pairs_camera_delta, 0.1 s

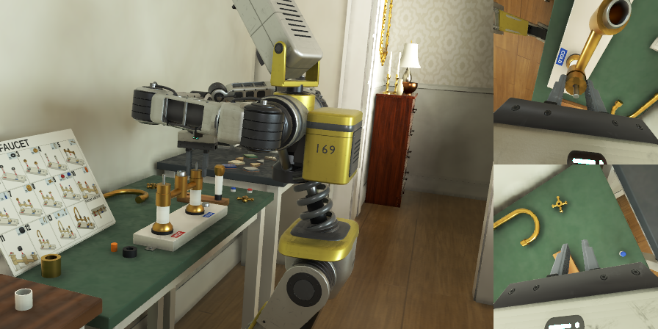R -181 -70 1859, -40 82 42, 57 -13 81, 24. L -149 22 1559, -6 98 20, -99 -9 14, 35. Base. Camera 502, 6 -98 -20

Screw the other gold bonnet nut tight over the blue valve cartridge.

R: position x=+0 y=+0 z=+0 | L: position x=+0 y=+0 z=+0 rotation rx=+0.0 ry=+0.4 rz=+0.1 grip=+13 | base forward=+0 left=+0 turn_left=+0.0
